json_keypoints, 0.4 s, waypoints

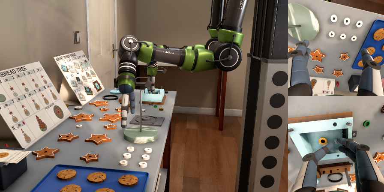R 392 -359 919, 0 7 -100, 14 99 7, 12, tips 0 -15 146, 12 14 147, -12 13 146. L 484 330 986, 0 0 -100, 5 100 0, 126, tips 0 75 145, 12 -74 147, -12 -74 147. Base. Camera 408 1281 1302, 2 -97 -25, -100 -2 1
{"right": {"points": [392.8, -367.1, 1038.3, 390.1, -374.5, 917.5, 394.7, -343.0, 919.7], "thumb": [0.0, -15.1, 145.7], "index": [11.5, 14.4, 147.1], "middle": [-11.5, 13.2, 146.4]}, "left": {"points": [484.1, 330.4, 1106.4, 487.8, 403.3, 986.3, 479.8, 257.4, 986.4], "thumb": [0.0, 75.2, 145.4], "index": [11.5, -74.1, 146.5], "middle": [-11.5, -74.1, 146.5]}, "base": [0.0, 0.0, 0.000]}

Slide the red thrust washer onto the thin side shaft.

{"right": {"points": [392.5, -366.5, 1122.5, 390.1, -374.2, 1001.7, 394.8, -342.5, 1003.9], "thumb": [0.0, -14.7, 145.3], "index": [11.5, 13.7, 147.0], "middle": [-11.5, 13.3, 146.4]}, "left": {"points": [483.7, 330.9, 1106.5, 487.3, 403.7, 986.4, 479.4, 257.8, 986.6]}, "base": [1.7, -1.1, 0.000]}
